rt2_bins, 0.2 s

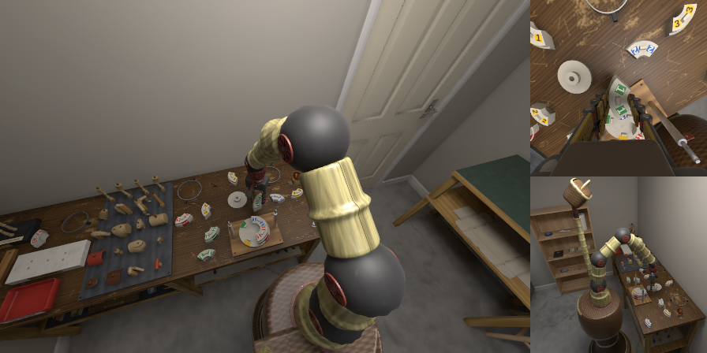R 522 96 962, 1 0 -100, -53 -85 0, 39. Base. Head -13 52. Camera 51 175 1762, 59 -14 -79, -23 -97 0

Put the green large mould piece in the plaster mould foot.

0 99 158 128 128 128 111 204 128 128 128 128 128
